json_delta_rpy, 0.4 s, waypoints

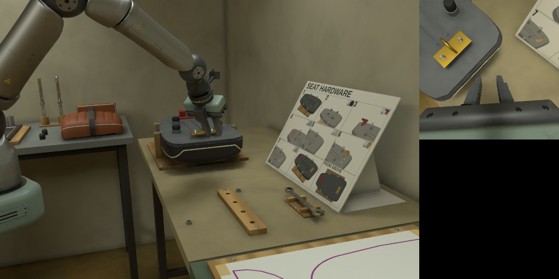R 594 -243 142, 47 13 -87, 27 -96 0, 28. Base. Camera -273 -1050 418, 70 67 -25, 68 -73 -4

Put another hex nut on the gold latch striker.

{"arm": {"position": {"x": -28.0, "y": -47.0, "z": -24.2}, "rotation": {"roll": -0.5, "pitch": 1.4, "yaw": -29.8}}, "base": {"forward": 0.1, "left": -0.1, "turn_left": 0.0}}
